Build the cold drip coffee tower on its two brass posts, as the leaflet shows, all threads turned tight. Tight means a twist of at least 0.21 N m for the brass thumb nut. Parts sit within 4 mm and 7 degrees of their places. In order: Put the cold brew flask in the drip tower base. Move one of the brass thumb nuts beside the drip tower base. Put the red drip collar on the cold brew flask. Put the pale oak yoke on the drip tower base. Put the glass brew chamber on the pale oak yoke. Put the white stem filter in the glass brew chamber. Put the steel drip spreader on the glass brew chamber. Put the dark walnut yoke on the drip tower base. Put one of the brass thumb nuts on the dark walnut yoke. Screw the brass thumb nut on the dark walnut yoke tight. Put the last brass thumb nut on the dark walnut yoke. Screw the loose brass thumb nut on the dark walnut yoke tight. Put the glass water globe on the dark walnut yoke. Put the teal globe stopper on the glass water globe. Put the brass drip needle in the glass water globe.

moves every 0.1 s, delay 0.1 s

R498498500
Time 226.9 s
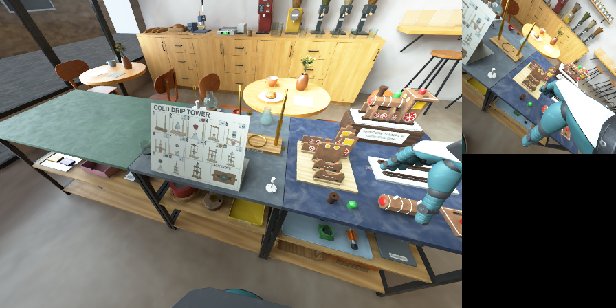C544 R580569296500600500518500598096t515488623i521606624m504606625r487607622l472604602e620576240 E511537

hold
Ri501500500r500489501l500498501
Ri502500500m501500500r500458494l502476507
Rm502500500r502436467l506446496
Rm502500500r503449447l507439468
Ri501500500r502476456l504462454
Rl502488463
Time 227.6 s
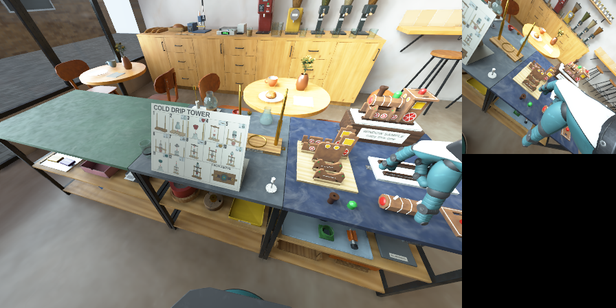C544 R580569296499600500518500598096t515488623i523606624m506606625r489543591l477550598e620576240 E511537

Rl500500483
Rr500501495l501500494
Rr500500498
R497498500500500501500r500500498
R495499501500500503500r500500499
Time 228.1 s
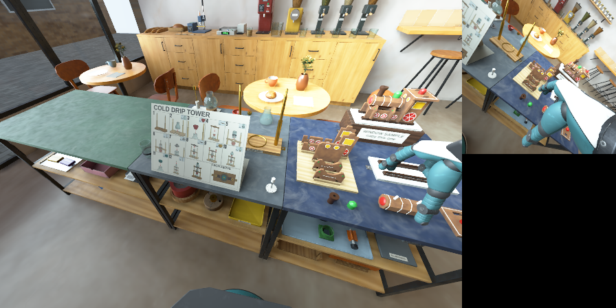C544 R580569296500600500518500598096t515488623i524605624m506606625r490540568l479539560e620576240 E511537

R493499502501501505500
R492499502501502506500
R490499503501502508500
R487500504501502511500
R485500505501502513500
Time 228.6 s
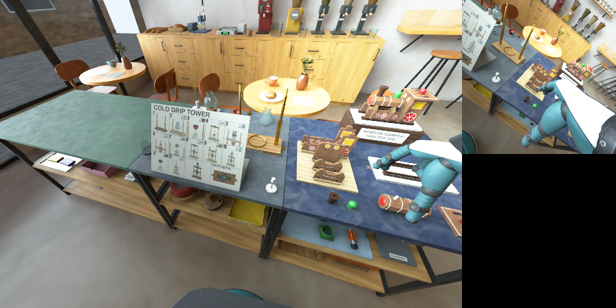C544 R576570297490599501520501598096t515488623i524605624m506606625r490540567l479539559e620577239 E511537

R484498505501503516500
R483497506500504518500
R481496506499505521500
R479495507499506523500
R480493507498508525500
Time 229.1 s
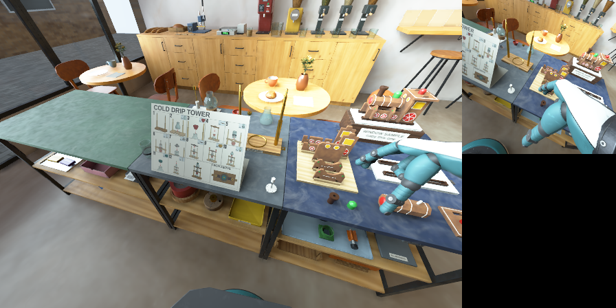C544 R568569300461592503524507597096t515488623i524605624m506606625r490540567l479539559e621578236 E511537

R480490507497509528500
R481487508495509530500
R482484509494510532500
R485482511492512535500
R489480512490513537500
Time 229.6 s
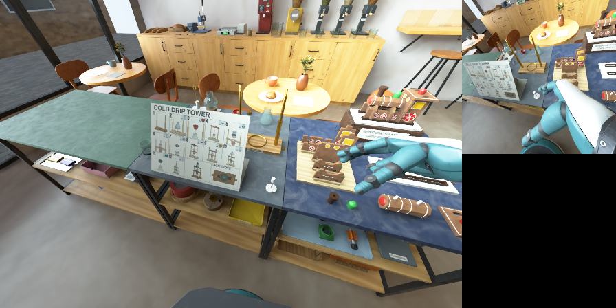C544 R557564304421561507531529591096t515488623i524605624m506606625r490540567l479539559e621580231 E511537

R495477515489514539500
R501476517487515540500
R507475520485517543500
R515476523483517544500
R523478526481518547500
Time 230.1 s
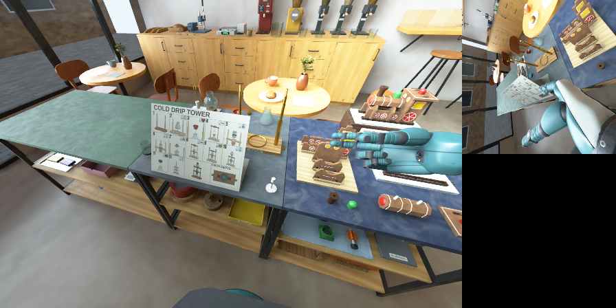C544 R555550313403499524518567572096t515488623i524605624m506606625r490540567l479539559e622581224 E511537

R532482528481519549500
R541487528480520550500
R549494528479520550500
R557503528480521551500
R564511527480522553500
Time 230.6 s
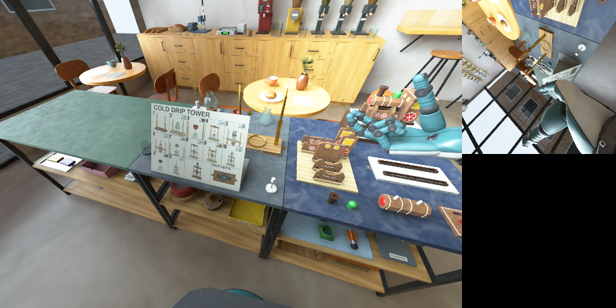C544 R576541329446445564467583545096t515488623i524605624m506606625r490540567l479539559e622580217 E511537

R570521523481523553500
R576528518482525555500
R580530511485526553500
R580525505488525548500
R576518499490523543500
